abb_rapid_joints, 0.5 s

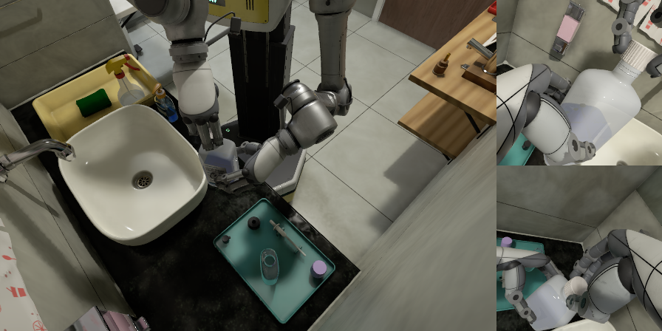R joints 118 30 -97 99 -100 53 -105, 533 132 383, 0 0 -100, 89 46 0, 20, tips 16 34 133, 26 70 135, 7 70 135, -11 47 60. L joints 3 14 -2 135 47 -71 53, 535 139 263, 8 -88 -46, -100 -9 0, 51, tips 13 -16 134, 25 -83 135, 7 -84 136, -11 -84 132. Torso joints 770. Base. Camera 844 350 856, -47 -22 -85, -36 93 -4
T_ROB_R: MoveAbsJ [118.0,30.3,-97.1,99.2,-99.8,52.5,-104.9], vmax, fine, tool0;
T_ROB_R: g_MoveTo 20.1;
T_ROB_R: Set_thumb [15.9,33.7,133.3];
T_ROB_R: Set_index [25.9,69.9,134.9];
T_ROB_R: Set_middle [7.3,70.0,134.9];
T_ROB_R: Set_ring [-10.6,46.7,60.4];
T_ROB_L: MoveAbsJ [3.4,14.2,-2.2,134.7,47.0,-71.4,52.8], vmax, fine, tool0;
T_ROB_L: g_MoveTo 51.0;
T_ROB_L: Set_thumb [13.0,-16.5,133.8];
T_ROB_L: Set_index [25.1,-83.3,135.5];
T_ROB_L: Set_middle [6.9,-84.1,135.7];
T_ROB_L: Set_ring [-10.7,-84.2,131.6];
Set_torso [770.3];
Set_base [0.0,0.0,0.0];

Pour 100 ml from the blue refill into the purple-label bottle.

T_ROB_R: MoveAbsJ [119.5,32.0,-95.4,98.4,-96.0,54.0,-108.5], vmax, fine, tool0;
T_ROB_R: g_MoveTo 5.2;
T_ROB_R: Set_thumb [18.9,70.7,116.3];
T_ROB_R: Set_index [22.4,48.9,126.9];
T_ROB_R: Set_middle [5.4,50.9,125.8];
T_ROB_R: Set_ring [-10.6,46.1,60.5];
T_ROB_L: MoveAbsJ [4.4,15.9,-1.9,134.4,46.5,-72.8,53.0], vmax, fine, tool0;
T_ROB_L: g_MoveTo 35.8;
T_ROB_L: Set_thumb [15.0,-55.5,122.8];
T_ROB_L: Set_index [23.4,-60.8,130.5];
T_ROB_L: Set_middle [6.0,-72.9,133.1];
T_ROB_L: Set_ring [-10.4,-79.1,131.2];
Set_base [-0.1,0.0,0.0];
